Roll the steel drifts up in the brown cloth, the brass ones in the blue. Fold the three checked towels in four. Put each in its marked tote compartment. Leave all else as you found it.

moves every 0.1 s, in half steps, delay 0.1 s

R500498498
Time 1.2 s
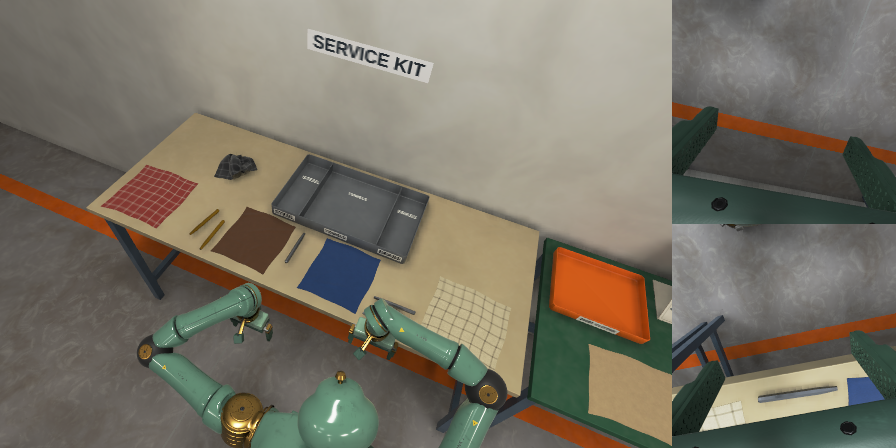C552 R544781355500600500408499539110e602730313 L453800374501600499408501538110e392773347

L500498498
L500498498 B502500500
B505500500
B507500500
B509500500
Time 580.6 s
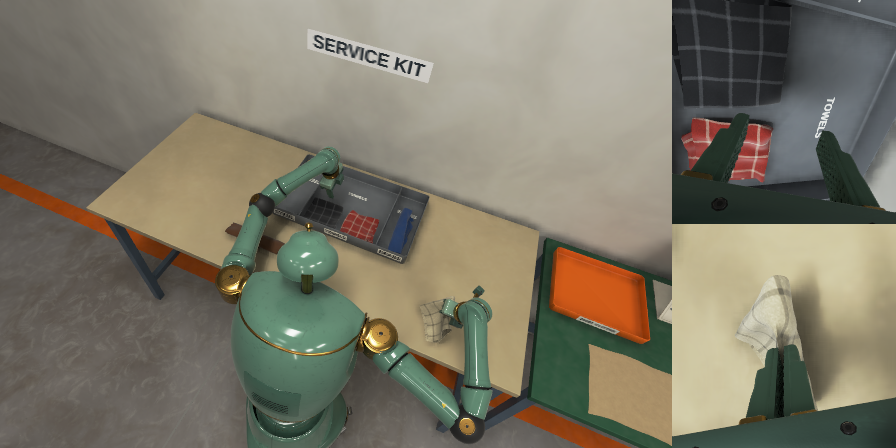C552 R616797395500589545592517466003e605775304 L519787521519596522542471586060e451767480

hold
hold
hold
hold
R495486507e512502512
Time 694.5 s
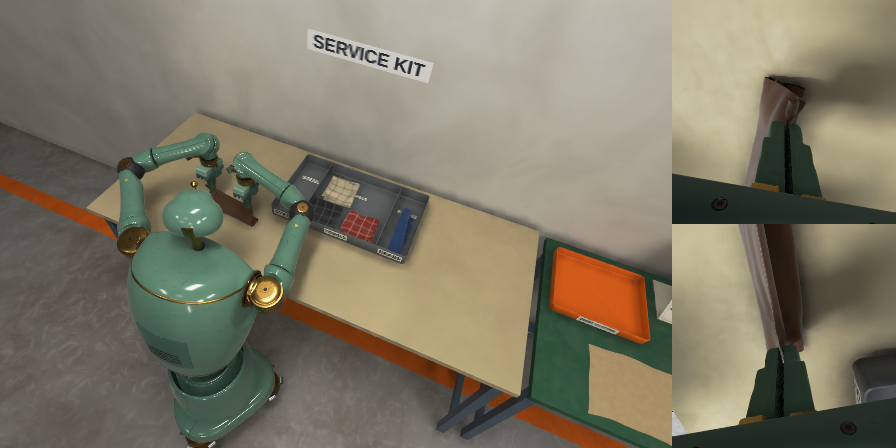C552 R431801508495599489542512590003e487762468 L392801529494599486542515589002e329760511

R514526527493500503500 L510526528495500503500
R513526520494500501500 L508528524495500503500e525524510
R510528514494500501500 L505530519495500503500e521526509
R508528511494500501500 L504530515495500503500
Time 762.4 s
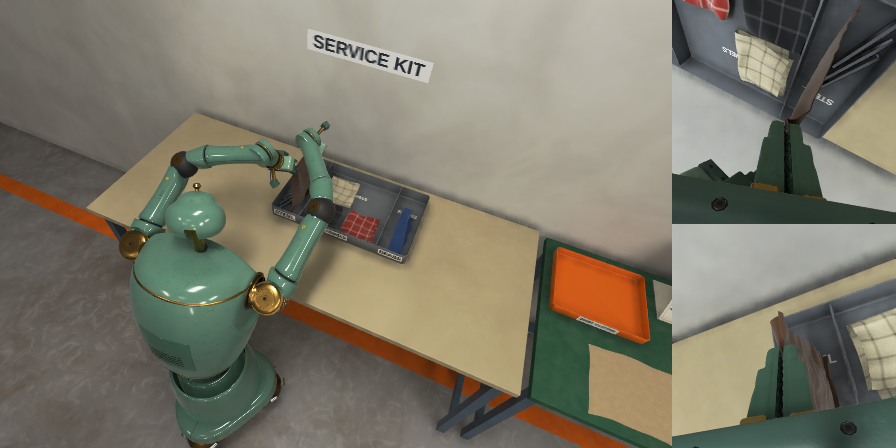C552 R496760557509569571589527463002e503734448 L479760517546578543412531537003e384738498

hold
hold
hold
hold
hold
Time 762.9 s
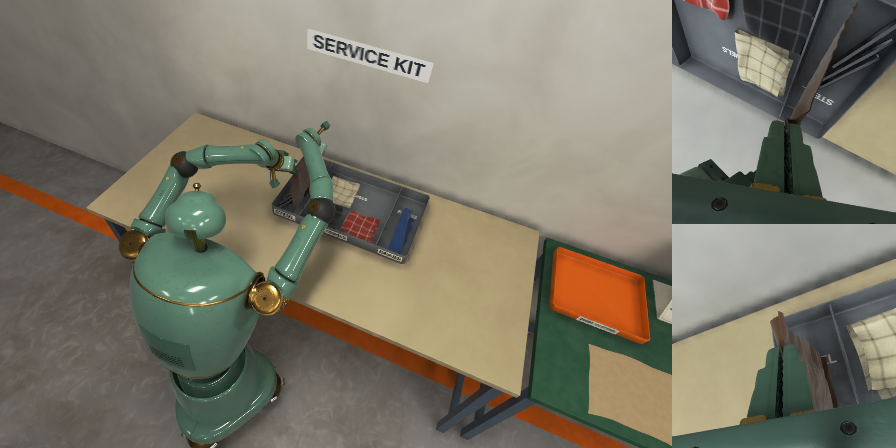C552 R496760557509569571589527463002e503734448 L479760517546578543412531537003e384738498

hold
hold
hold
hold
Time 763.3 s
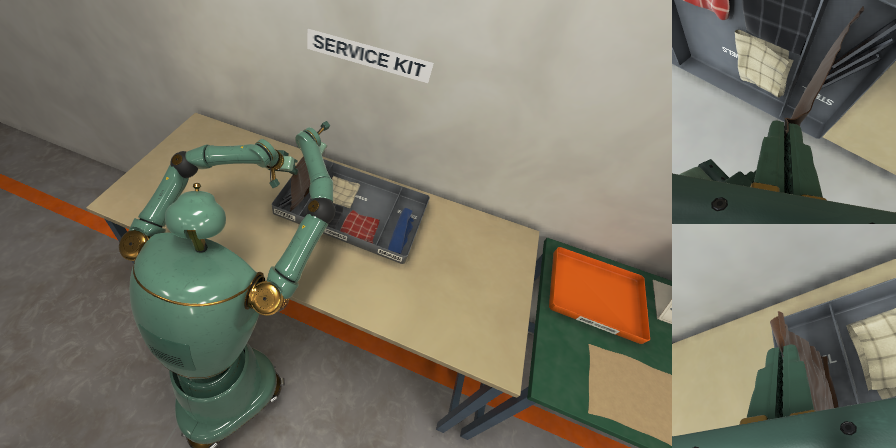C552 R496760557509569571589527463002e503734448 L479760517546578543412531537003e384738498

R491474491502502500500 L491474491
R484450483 L484452483
R479438478 L479440478
R479442480502500500500 L481442479
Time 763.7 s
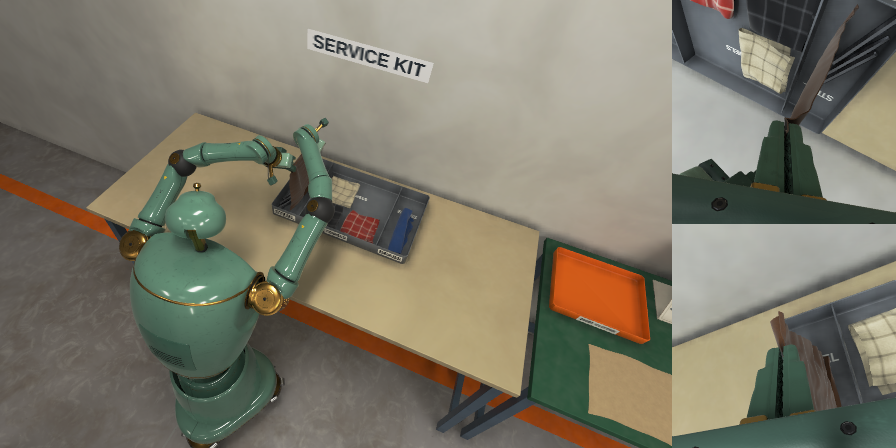C552 R494753555509569572588528462002e503732446 L477754515546578543412531537003e384736496

R482446483 L483444481
R481448481e482474487 L479448480
R466464472 L466464474498500502500
R451482466500500502500 L451484466497500504500
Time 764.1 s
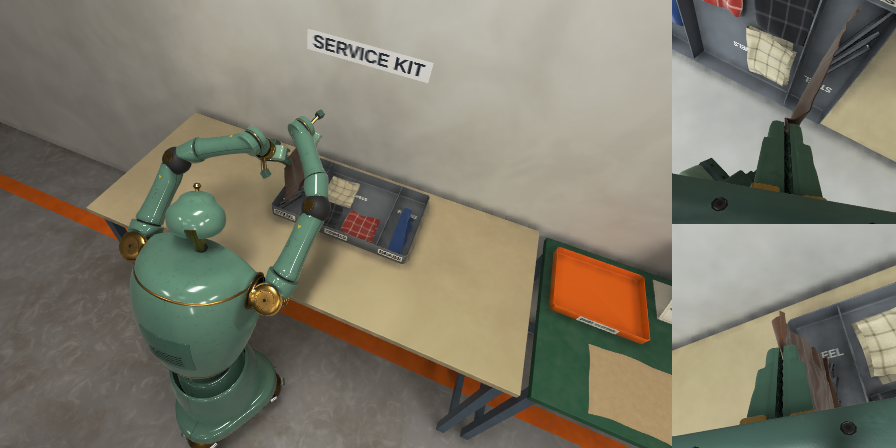C552 R489742551509568573588528463002e499727444 L472742511546578543412531537003e381729493

R447494465499500506500e507486481 L445494463497502504500
R445496465499498508500e506490485 L445496465495502503500
R445496465499498506500e504490485 L445496465495502505500
R445496463497498506500e504494490 L445496463495502505500
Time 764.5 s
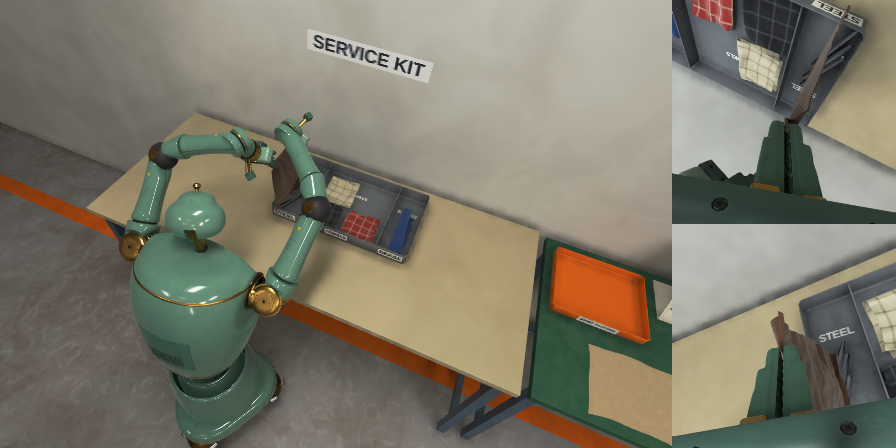C552 R477740543506569572588531463002e500723440 L460741503544580540412530538003e371725493

R443494463497498506500e503496494 L445494463495500505500
R445498465497498506500e502500498 L445498463493500505500
R446512469497498508500e502502502 L444512467493502507500
R447528473495498507500e498500502 L446528473493502507500
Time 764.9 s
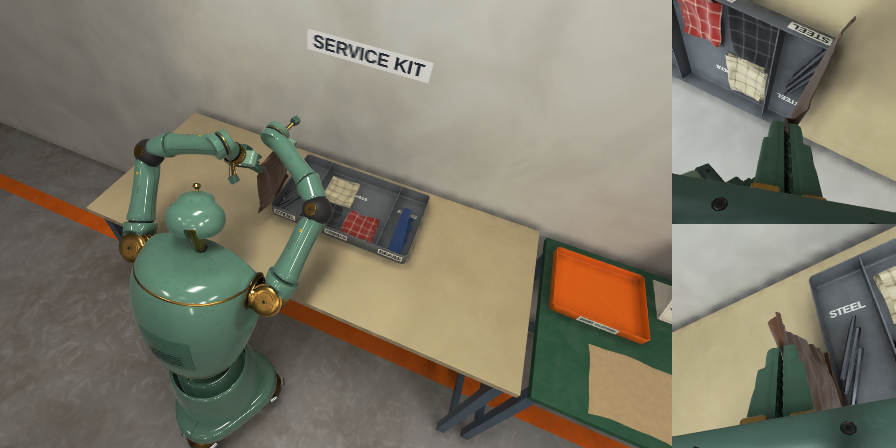C552 R465740535502570571587534464002e500721438 L448741495542583537412528537003e361722492

R447534475493496507500e497502506 L447534475493502507500
R445534475493496507500e500510512 L445534475491504507500
R447532473493496507500e498510514 L447534475491502509500
R449534478493496505500 L447536477493502509500
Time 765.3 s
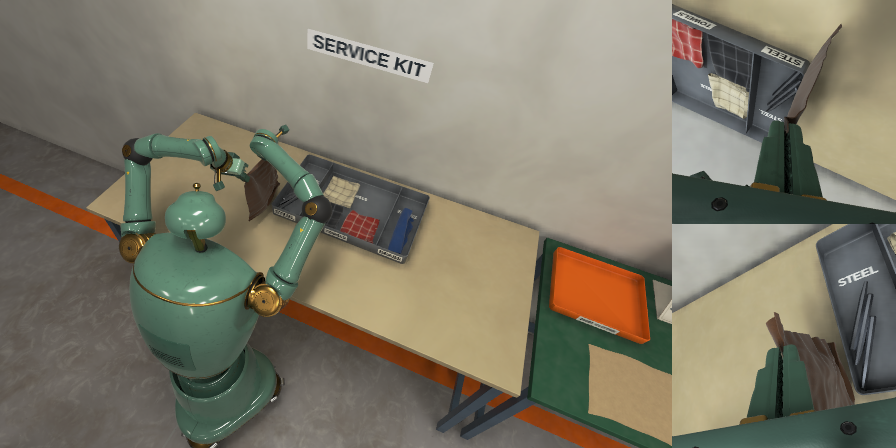C552 R454747530497573568586537464002e500722439 L437748490539587531411526538003e351723494

R450540486493496505500 L450540486495502507500
R450546496493496507500 L450546496495502505500
R453548503493496507500 L453550503493502505500
R455548505493496507500 L453550503493502507500
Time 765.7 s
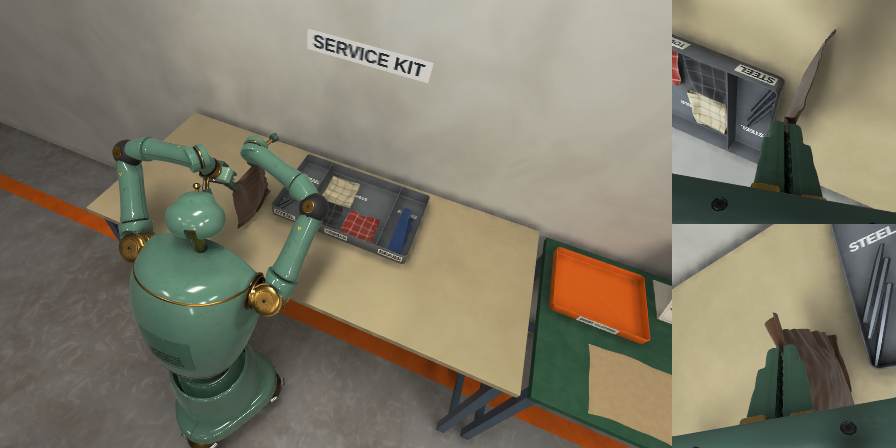C552 R443757528492577564585538464002e498724442 L426757488535589528411523538003e342727496

R453548503493496507500 L453548503495500507500
R453548503495496505500e478512523 L453548503495500505500
R454546507495498505500 L454548507495502503500
R456546511497498506500 L456546511493502503500
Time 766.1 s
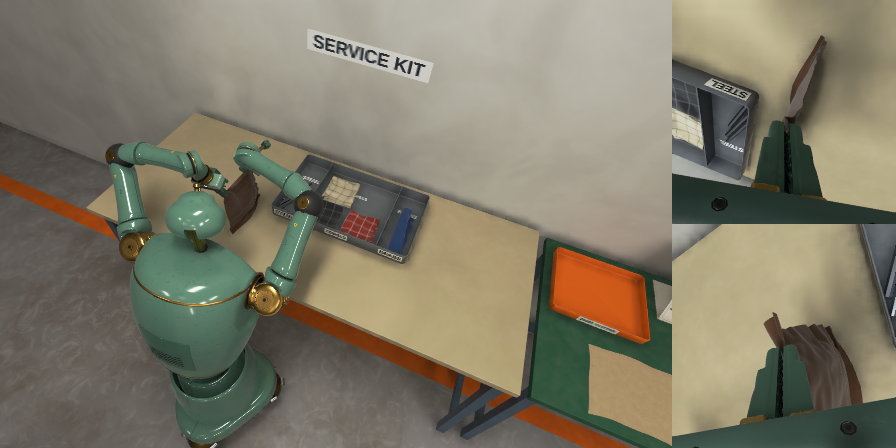C552 R433767530487579560584540465002e494727448 L415768489532592524410522538003e332734498

R457546514497498504500 L455546513493500503500
R458546512497498504500 L457546514493502503500
R456546511497498504500 L456546511494502501500
R455546513499498504500 L456546511494500501500
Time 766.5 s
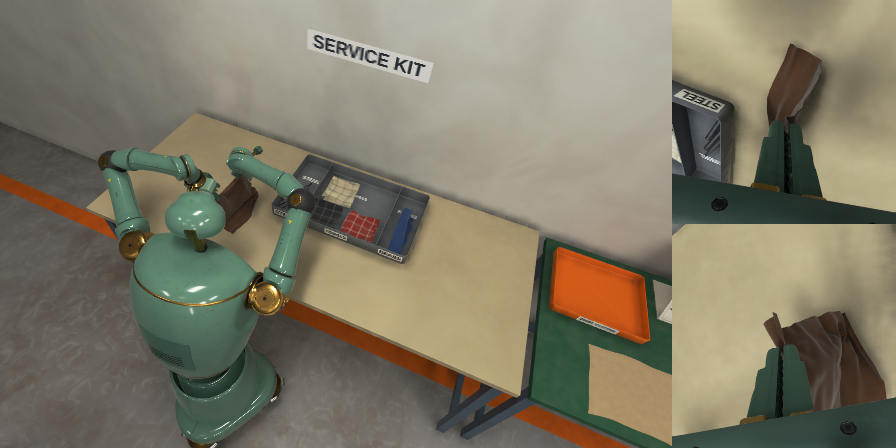C552 R423778533484580557584542464002e488732454 L406779493531593519410522538003e322743500

R455546513499498504500 L455546513494500501500
R458546512497498506500e468522521 L457548514493502503500
R458546512497498506500 L457548514493502503500
R458544512499498504500 L456546511494502501500
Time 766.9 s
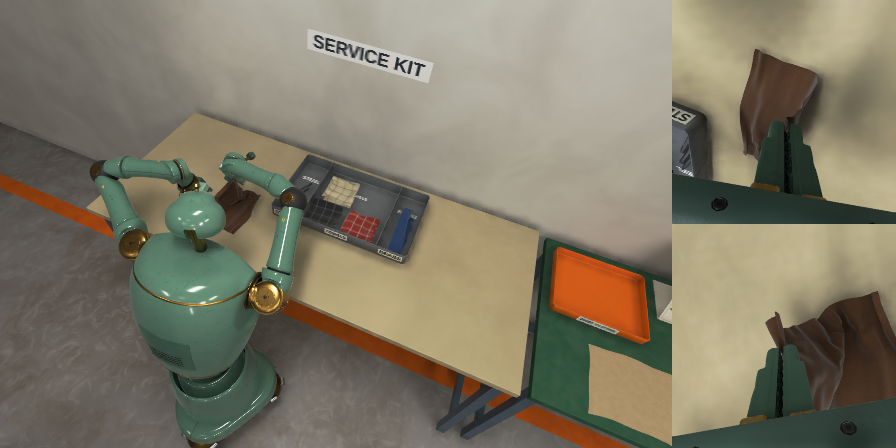C552 R414788536481581555583544465002e481738460 L397789496531594514411523538003e311753498

R456546511499498504500 L455546513496500501500
R456546511497498504500 L455546513494500501500
R462542512497498504500 L462544512494502501500
R466540511497496504500 L466542511494502501500
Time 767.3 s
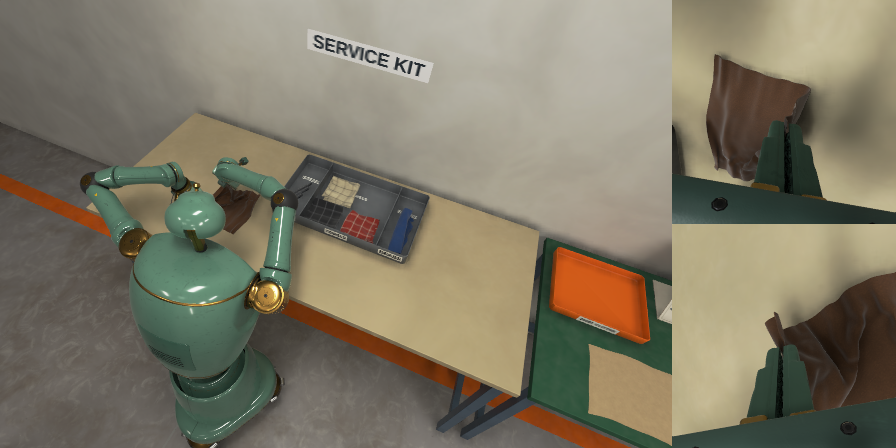C552 R404799539478582553582545465002e473745464 L387800499531595509411525538003e301763493

R468540509497496504500 L468540509494502501500
R468540509497498504500 L468540509494500501500
R466540509499498504500 L466540509494500499500
R470536509499498504500 L468536509494502499500
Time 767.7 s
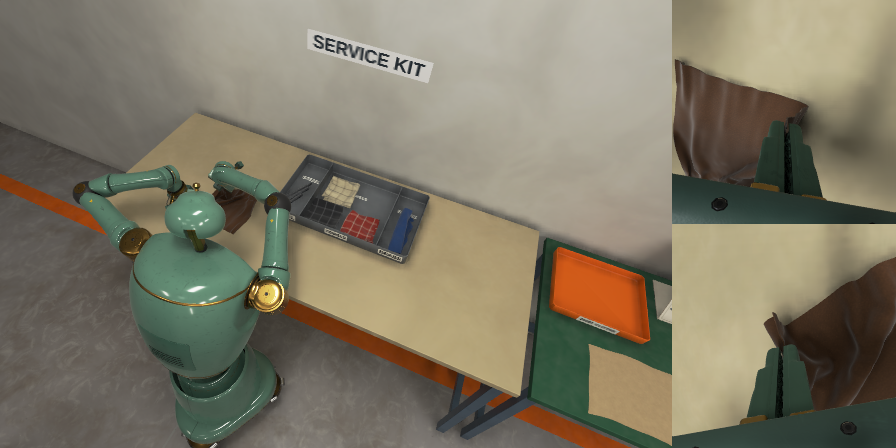C552 R397808541475582551582546466002e467753467 L380809501530595504411527537003e294769487

R483520505e481512503 L481522505
R494506501
hold
L500498498
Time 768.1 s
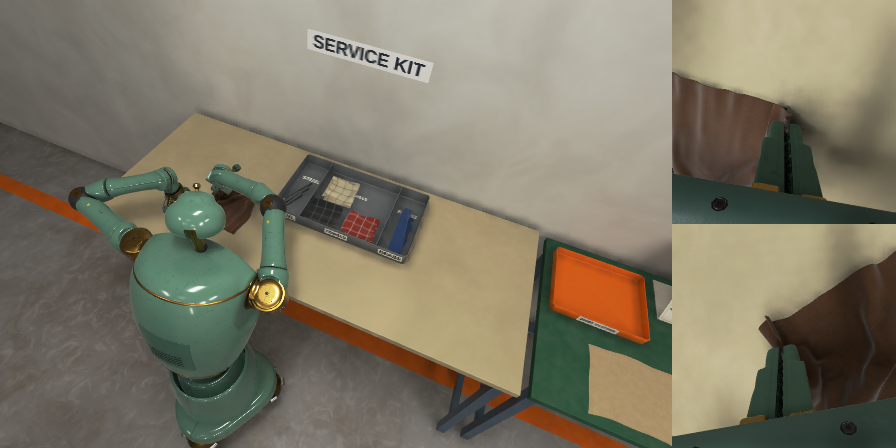C552 R394812543473582550581547466002e463757468 L377813503531595502412528538003e291772483

R500498498
B500501500
B500508500
B500520500
B500528500
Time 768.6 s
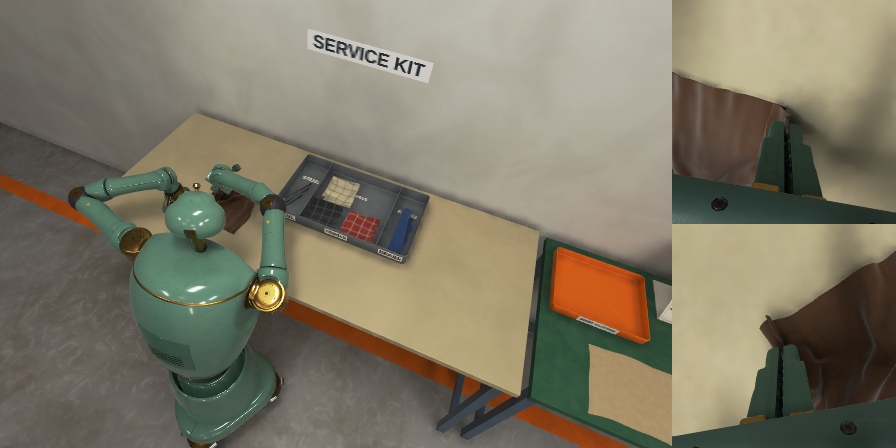C552 R393812543473582550581547466002e461756469 L376813503530595502411527538003e289772483

B500528500
B500520500
hold
hold
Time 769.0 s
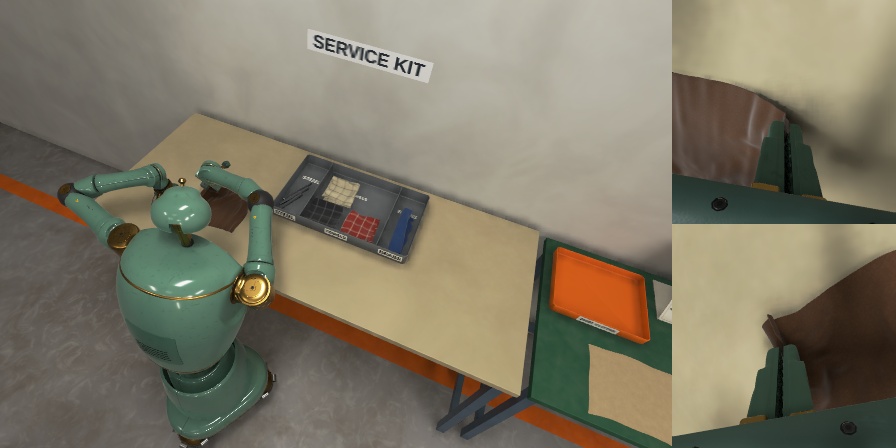C552 R382812547474582550582547466002e451757473 L365813507531595502412528538003e279772487

hold
hold
hold
hold
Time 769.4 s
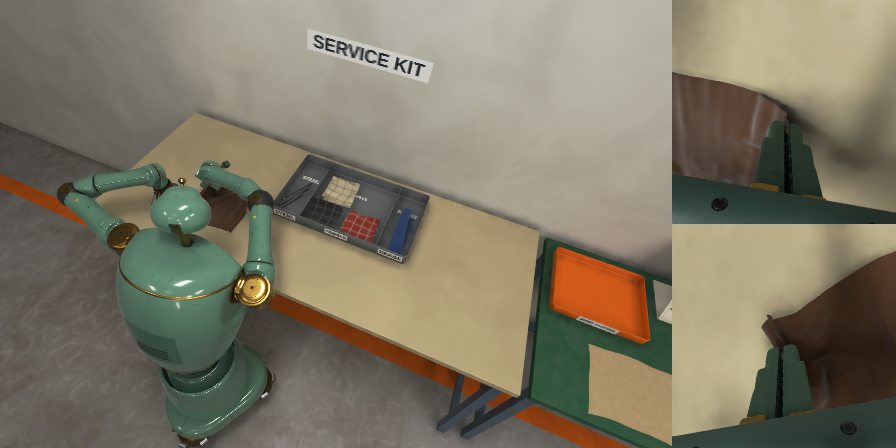C552 R382812547473582550581547466002e451756473 L365813507531595502412528538003e279772487

hold
hold
R493510503499500504500 L492508501498500500500
R487520504501500506500 L486516502
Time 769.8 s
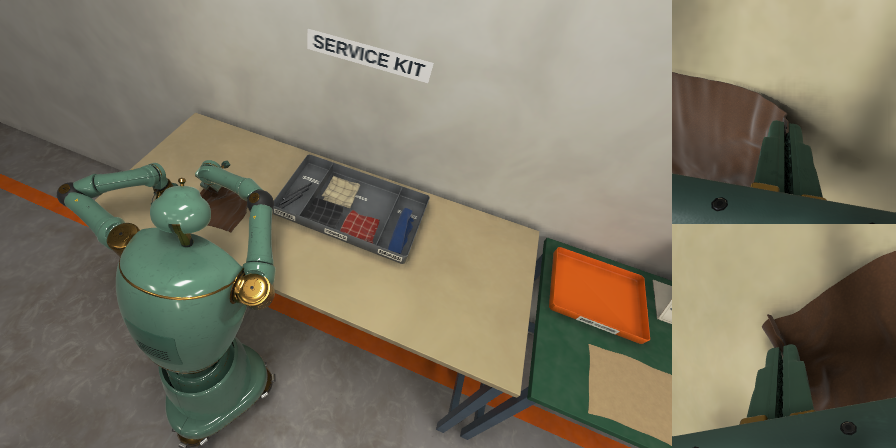C552 R382812547473582550581547466002e451757473 L365813507531595502412528538003e279772487

R483526505501498506500 L483520503498500500500
R485524506501498506500 L483520503496500497500
R487516504503500509500 L487516504
R489512502503500509500 L489512502498502500500
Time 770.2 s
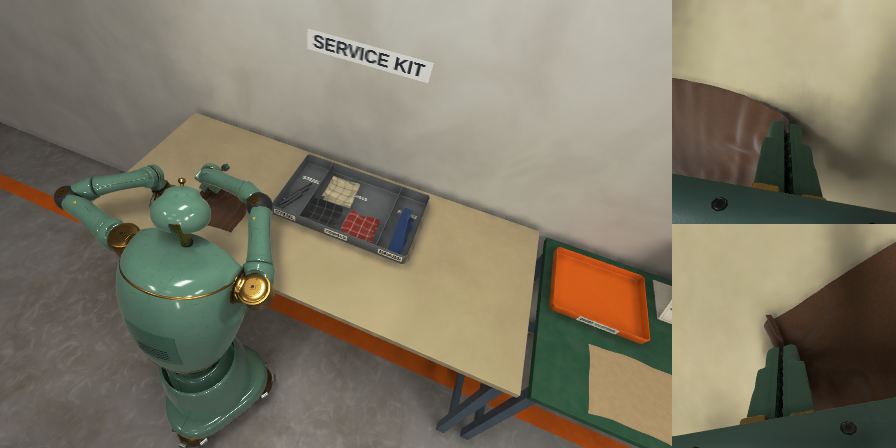C552 R379817548469581550580551467002e450762474 L362817508532595500412529537003e277774484

R491508503503500507500 L492508501496502499500
R493508503503500507510 L492508501496500499505
R493510503501500504506 L493506503
R496510501500500502505 L495502503500500500505
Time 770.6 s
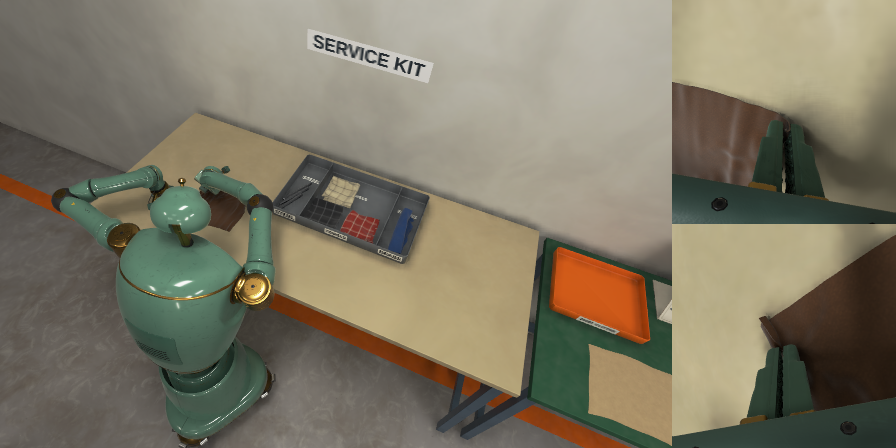C552 R377818549465578552576556468006e450763474 L360819508532595498412531537005e276774482

R496510501 L496502501
R496512501500500500508 L496500501500500500505
R496514501 L496500501
R496516501 L495500503
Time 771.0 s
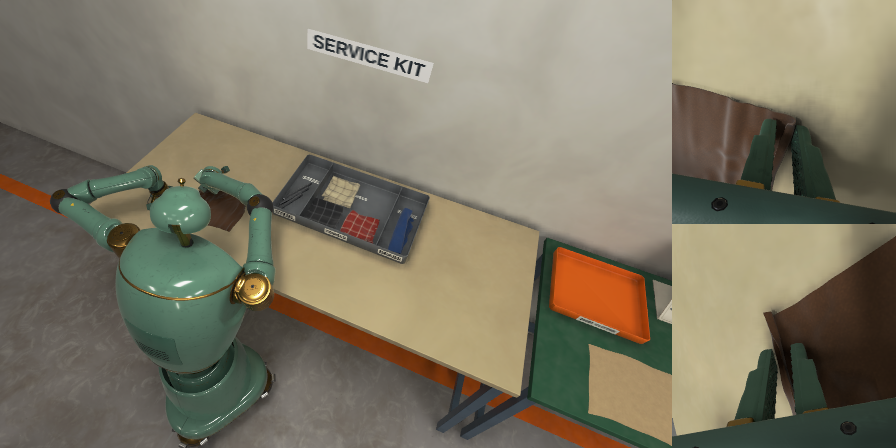C552 R376818550464577553575558468015e450764474 L359820509532595498412531537015e275775481

R489516502500500502500 L491500505
R483516503501500504503 L487500506
R477518504501498506500 L483500507
R475516504501498506504 L482498509500500500506
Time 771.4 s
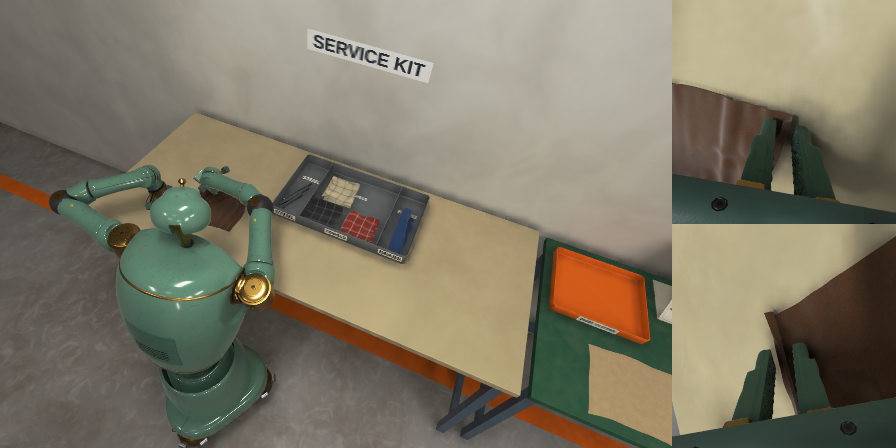C552 R376817550463576554574559469018e450764474 L357820509532595498412531537015e274775480

R479500503 L487482508502500502500
R484482499499498504503 L491466507503500507508
R494462497e501476496 L491456503503500509500
R501454494 L494456501503500509500
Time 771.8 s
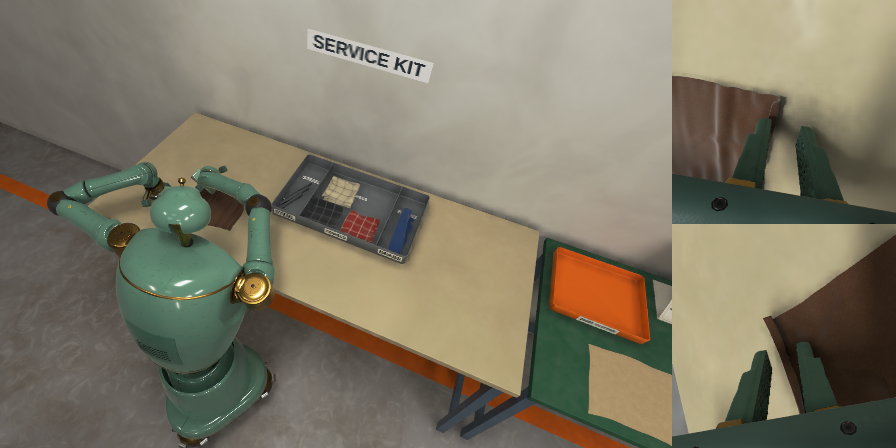C552 R372816550460574554573561469024e449764474 L354816511530595499412528537023e274774479

R501470494 L498472500
L500492500502500502500
hold
hold
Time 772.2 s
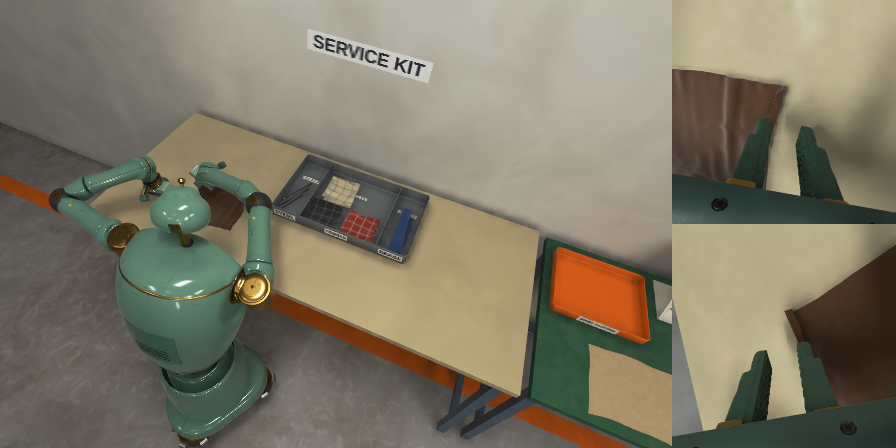C552 R373810550460574554573562470024e449760474 L353810511527596500411524538023e275773481

hold
hold
hold
L500502498
hold
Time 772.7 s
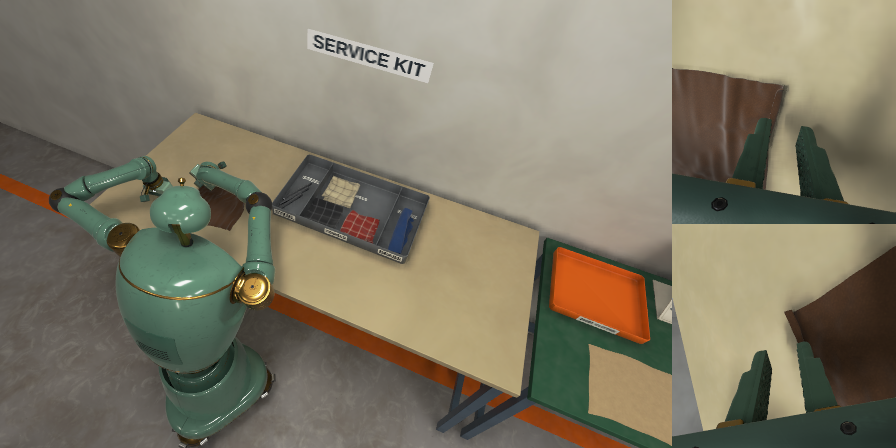C552 R373810550460574554573562470024e449760474 L353810511526596501411524538023e275773481

L500500500
hold
hold
R517490497497502495500 L499486504502514502500
R531478495493502491500 L498474510504528503500
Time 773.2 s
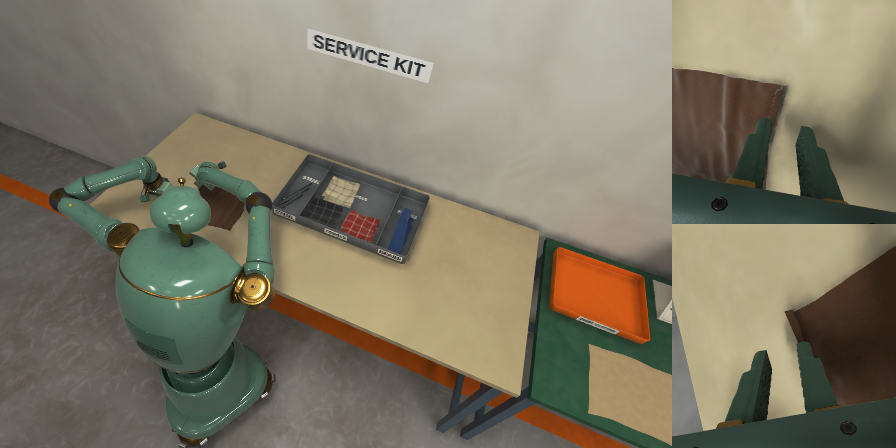C552 R373810550460574554573562470024e449760474 L353811511526596501411524538023e275773481

R537472494494502489500 L498468514504534503500
R535474493494502489503 L498470514504534503500
R535474493494502489500 L498470512506534503500
R537474496494502487500 L496470512506534503500
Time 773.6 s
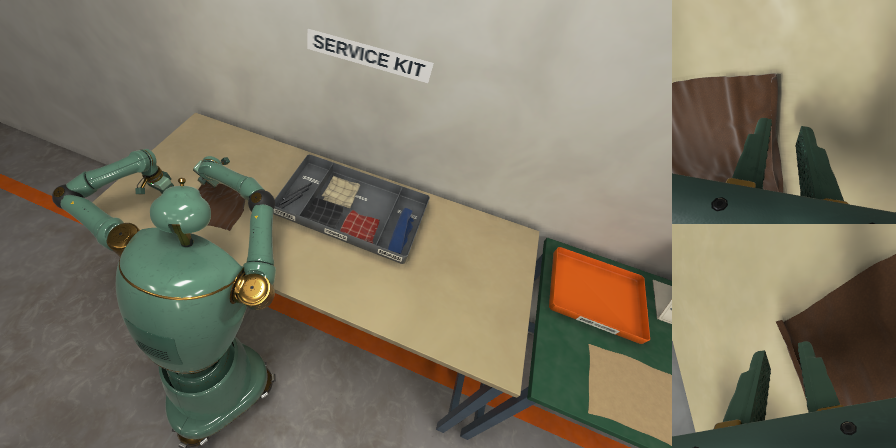C552 R380805548466579551576555466027e452756473 L353805514524597497421521558023e277772484

R535474493492502487500 L496470514505532505500
R535474493492502489500 L498470514505532505500
R535474495494502489500 L498470514506534503500
R537474496494502489500 L498470514506534503500
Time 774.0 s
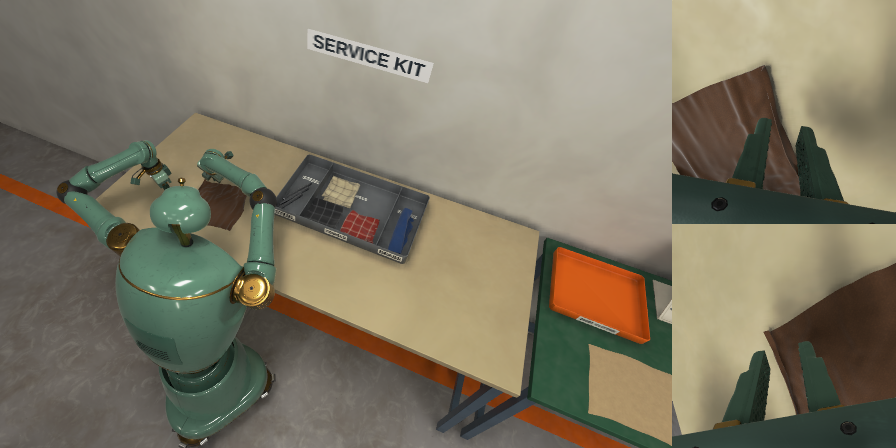C552 R388799547474584547580546462027e454752472 L352798517521598496438517577023e280770488

R535478495493502491500e503480494 L500478512506534503500
R535486497493502491500 L502486512506534501500
R535488499493504491500 L502490512506536501500
R535488499491504493500 L502490511506536501500
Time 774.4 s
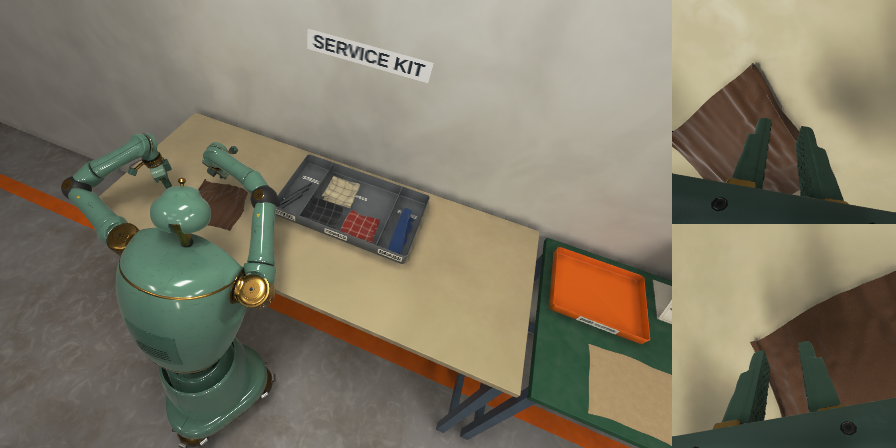C552 R396795547481588543583538459027e455748470 L352793520519598495460512591023e283768492

R535488497491504493500 L502490511506534501500
R535488499493504491500 L502490512506534501500
R533486499493502491500 L504488511504536501500
R533486499493502493500 L504488511504536501500e511488510
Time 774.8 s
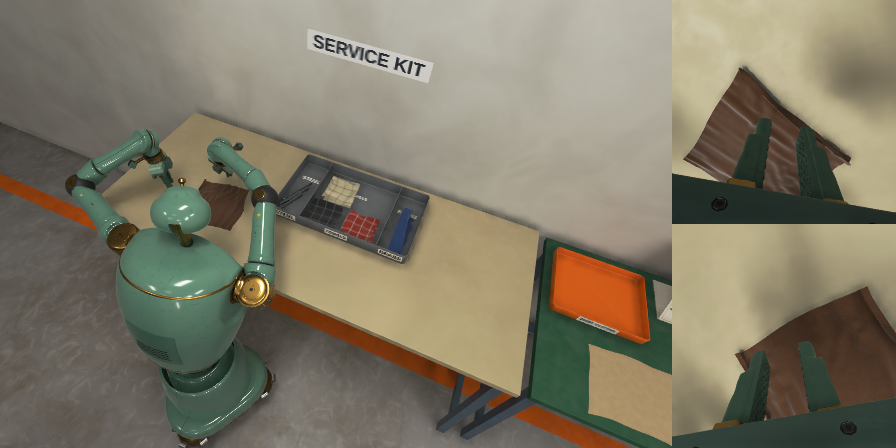C552 R403793547488591538584530454027e456747470 L353791523517598494486508599023e286768495

R535486497493504493500 L502490512506536501500e507484505
R535486497493504491500 L502490511506536501500e507486505
R535486499493504491500 L502490511506534501500e507486505
R535488499491504491500 L502490511506534501500e506482503
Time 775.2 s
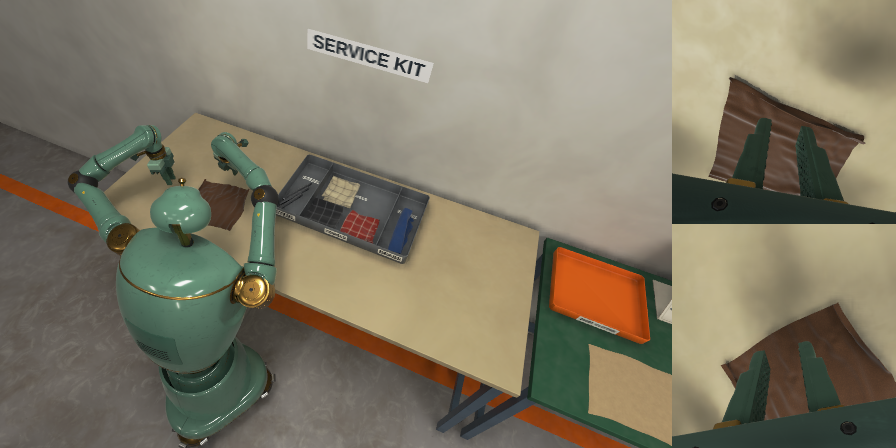C552 R411790547494594534584523451027e456746470 L353789526515599493514505599023e288765497

R535488497491502491500 L502488512506536499500e506480503
R531488497493502493500 L502488511506534499500e508484503
R518492499497502495500 L501492506504520501500e505492505
R506498499 Le502496502
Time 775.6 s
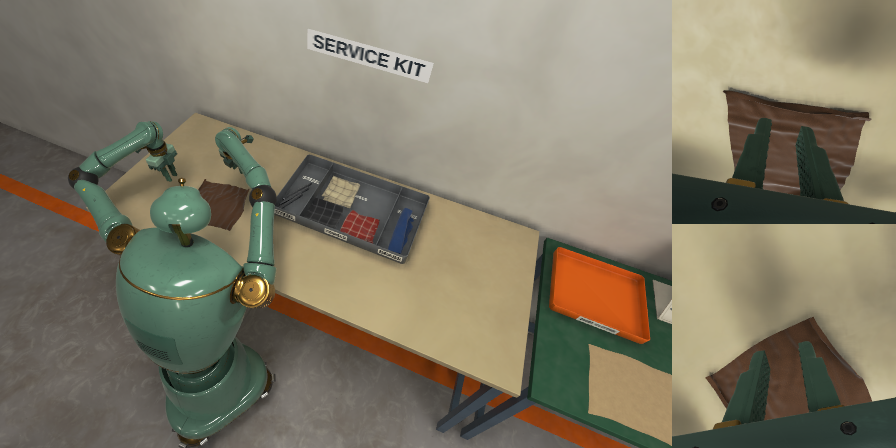C552 R418788546500596528584515448027e454746470 L354787528513599494540500592023e290761497

hold
L500500498
R500498498
hold
R520500499498502500500
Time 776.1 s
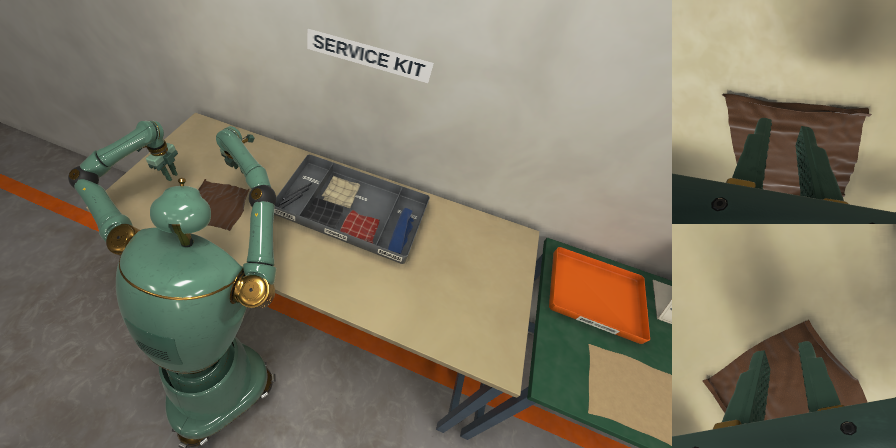C552 R419787546501596528584514448027e454746470 L354787529513599494542500591023e290761497

R559504499496508497500
R585506501494512497500
R593506501494512497500
R591506500494510497500
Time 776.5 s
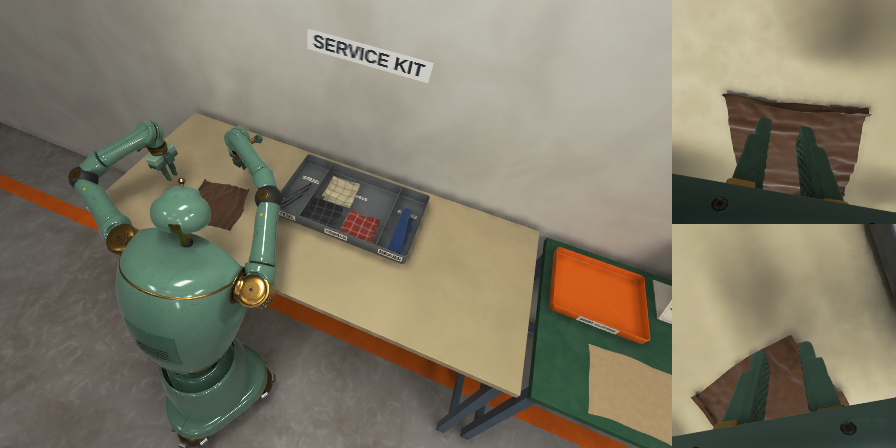C552 R430788547504597525582512443027e460747470 L354787529513599494542500591023e290761497

R591506500492510497500
R591506500492512497500 L500498498
R591506500494512497500
R591504500494512497500
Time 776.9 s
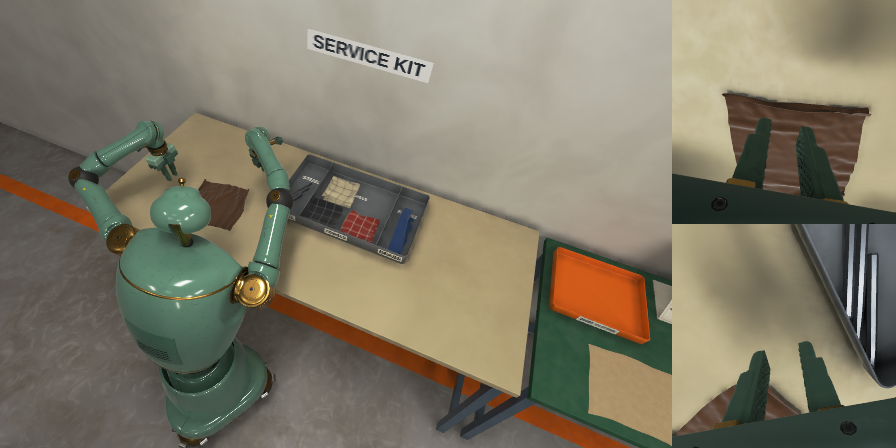C552 R450790547507598520577507436027e470749469 L354787529513599494542500591023e290761497

R591504500494512497500e516508501
R589506500494510497500e508508503
R591504500495510495500e496518510
R569502499495510495500e487518508
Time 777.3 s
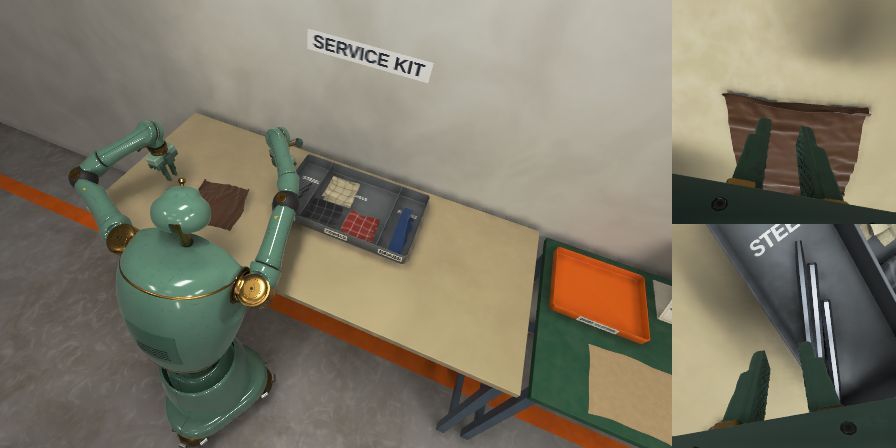C552 R470792547510598515571503430027e474751469 L354787529513599494542500591023e290761497

R533504499
hold
hold
hold
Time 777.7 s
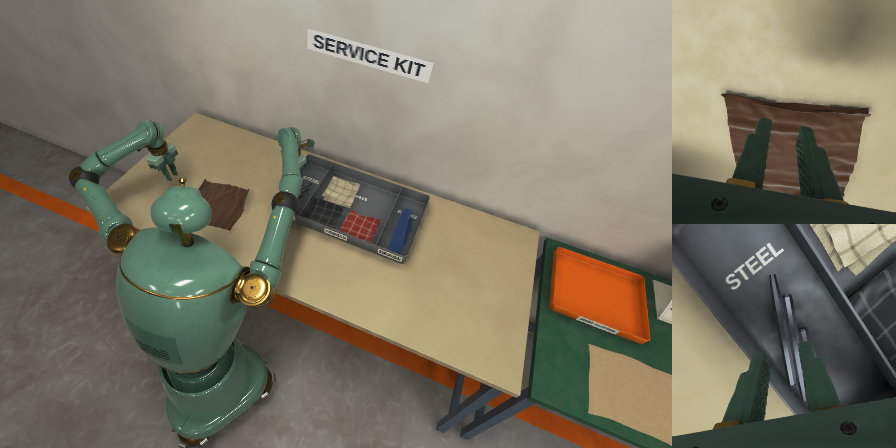C552 R479793548513599511568500427027e472753470 L354787529513599494542500591023e290761497

hold
hold
R498498500
R498498500
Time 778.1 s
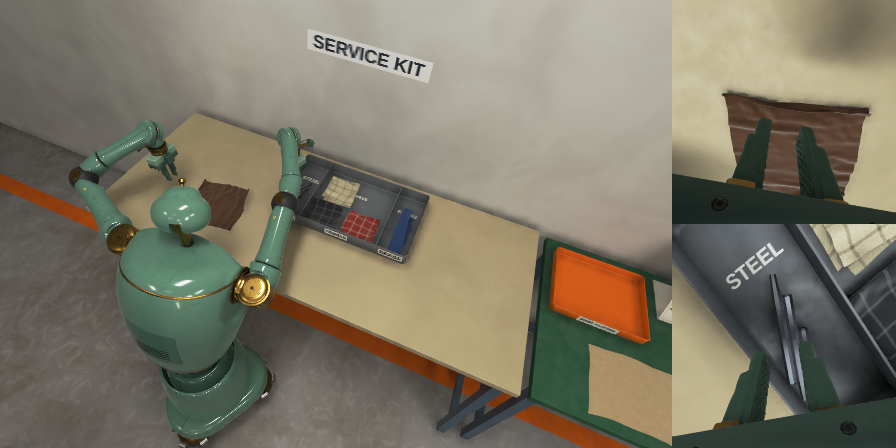C552 R479793547513598512568499427027e472753470 L354787529513599494542500591023e290761497

hold
hold
hold
R516520515507502493500
